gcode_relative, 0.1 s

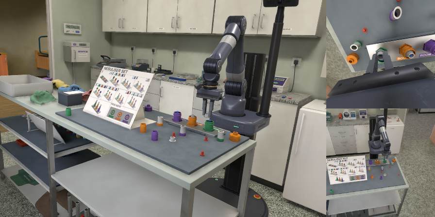R 473 60 117, 0 0 -100, 11 -99 0, 19. Base. Camera 1493 634 421, -75 -62 -25, -65 76 6

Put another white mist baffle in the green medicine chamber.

G91 G1 X-7.5 Y-0.2 Z-3.5 A0.0 B0.0 C0.0 S10.0
